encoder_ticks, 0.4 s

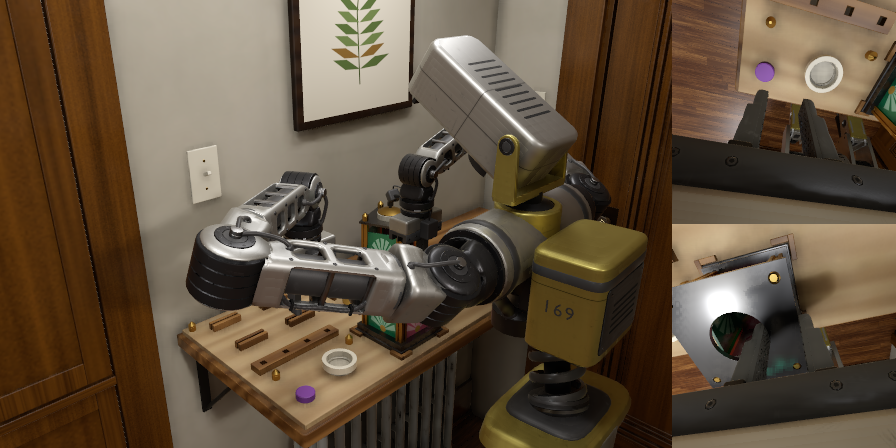R joints 117 28 -106 125 -72 75 -86, 308 -67 151, 0 0 -100, -6 -100 0, 31. L joints 126 64 -112 130 -71 88 -119, 320 231 184, 0 0 -100, -4 -100 0, 32. Torso joints 419. Base. Camera -369 841 702, 66 -66 -37, -71 -70 -2
3377,2370,842,3474,1229,2899,1074,31,3482,2772,775,3532,1237,3053,694,32,419,0,0,2048

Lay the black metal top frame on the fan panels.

3364,2369,831,3478,1209,2887,1081,25,3482,2772,775,3532,1237,3053,694,32,419,0,0,2048
